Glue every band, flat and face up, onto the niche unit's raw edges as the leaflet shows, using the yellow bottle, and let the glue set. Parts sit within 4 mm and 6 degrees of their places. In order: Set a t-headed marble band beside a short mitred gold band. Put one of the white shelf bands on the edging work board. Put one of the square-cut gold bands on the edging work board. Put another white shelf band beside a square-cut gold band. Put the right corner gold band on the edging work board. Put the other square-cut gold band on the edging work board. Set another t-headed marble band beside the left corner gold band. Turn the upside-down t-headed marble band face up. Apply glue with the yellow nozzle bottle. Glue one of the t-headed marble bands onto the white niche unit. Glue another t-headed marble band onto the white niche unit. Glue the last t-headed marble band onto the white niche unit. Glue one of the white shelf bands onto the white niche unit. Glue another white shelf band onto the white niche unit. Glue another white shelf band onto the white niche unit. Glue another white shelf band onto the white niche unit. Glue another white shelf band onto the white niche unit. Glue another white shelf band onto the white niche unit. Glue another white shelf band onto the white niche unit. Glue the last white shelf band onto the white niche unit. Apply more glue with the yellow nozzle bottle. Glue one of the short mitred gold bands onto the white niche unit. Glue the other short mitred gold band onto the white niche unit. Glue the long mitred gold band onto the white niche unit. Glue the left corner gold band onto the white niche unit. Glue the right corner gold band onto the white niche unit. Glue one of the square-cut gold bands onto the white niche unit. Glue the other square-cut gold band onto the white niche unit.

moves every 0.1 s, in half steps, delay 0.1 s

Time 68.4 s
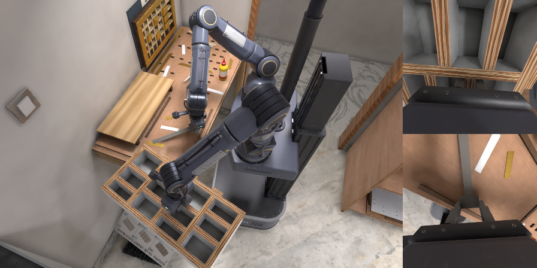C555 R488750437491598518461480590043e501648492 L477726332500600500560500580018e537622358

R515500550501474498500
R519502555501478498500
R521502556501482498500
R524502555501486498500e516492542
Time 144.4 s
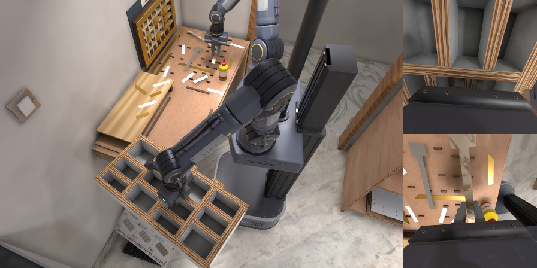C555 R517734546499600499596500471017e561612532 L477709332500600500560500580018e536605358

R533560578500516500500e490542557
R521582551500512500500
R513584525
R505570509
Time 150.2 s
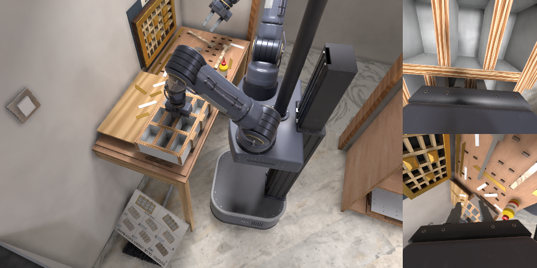C555 R504704556438568461573568500040e578613533 L472748439502600497593498463018e487626398

hold
L498496499
R503498497 L496506498
L496508498
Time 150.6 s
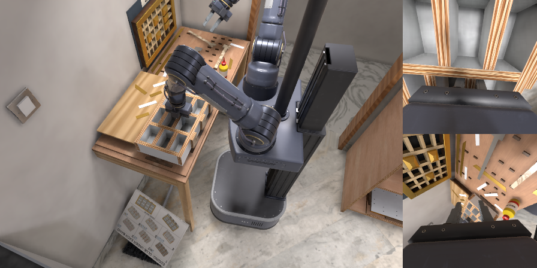C555 R504704556438568461573568500040e578613533 L472750439502600497593497463018e486627398

L498502499
L498494504
L499490508
L499492508
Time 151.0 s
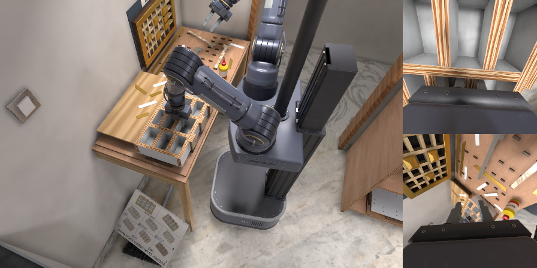C555 R504704556438568461573568500040e578613533 L471752440502600497593497463018e485628399

L501496503506500501500
L500496500508500501500
L500496500507500503500
L500496500
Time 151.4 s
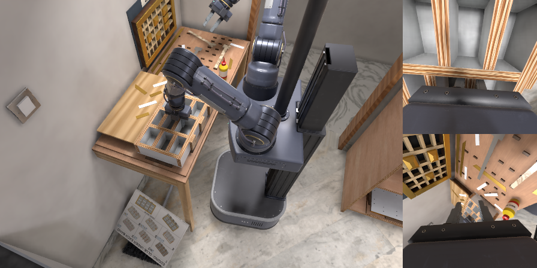C555 R504704556438568461573568500040e578613533 L471754440501600499593498463018e484629400

L500494500505500502500
L499492502
L501502503502500501522
hold
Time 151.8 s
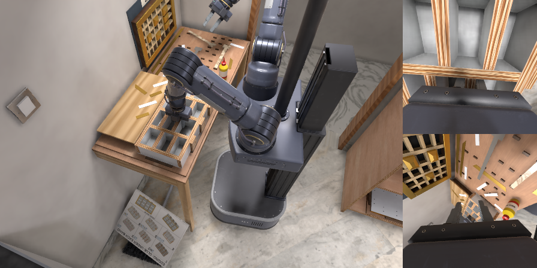C555 R504704556438568461573568500040e578613533 L471755440500600500593500463018e484630401

L501498503502500501500
hold
hold
hold
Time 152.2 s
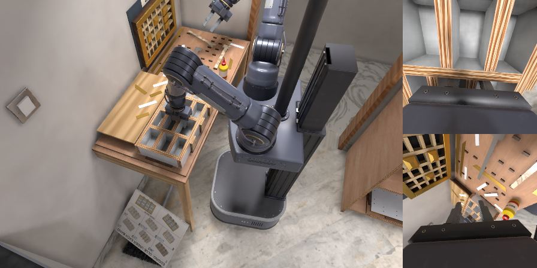C555 R504704556438568461573568500040e579613533 L471755441500600501593501463040e484630401

L502500495
hold
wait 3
L502498496
L502500495
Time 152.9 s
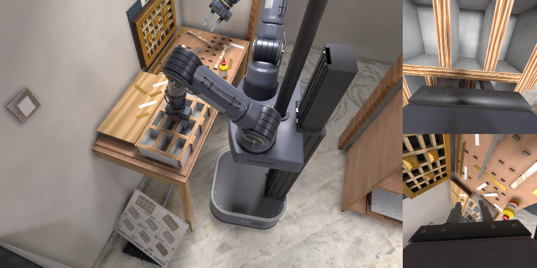C555 R504704556438568461573568500040e578613533 L471755441500600501593501463040e484630401

L503500493
hold
hold
L501498498
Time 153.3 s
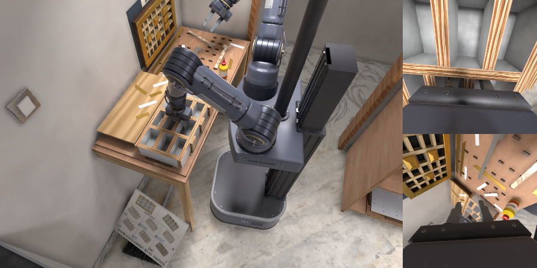C555 R504704556438568461573568500040e578613533 L471755440500600501593501463040e484630400

hold
L500480496
L500456491
L500426491
L501406494500500500491
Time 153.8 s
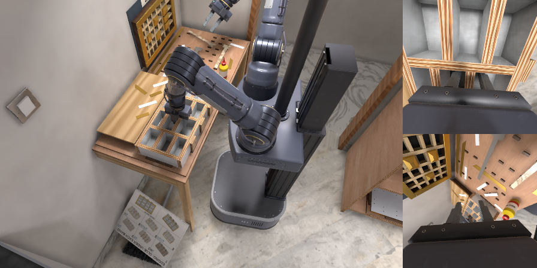C555 R504704556438568461573568500040e578613533 L471747439500600501593501463040e487625395

L500396509503500499500
L502398529505500498500
L503424561508500497500
L504458592509500495500
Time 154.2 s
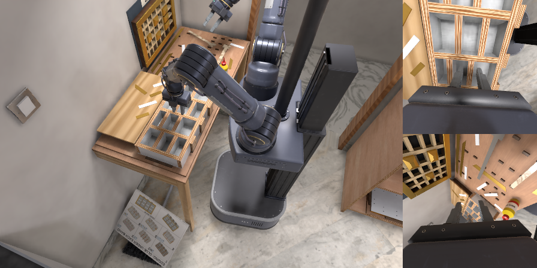C555 R504704556438567461573568500040e578613533 L471727445500600504593501463031e495617389

L503486609509500495500
L505496614511500496500
L507498615512500497500
L506500613512500497500
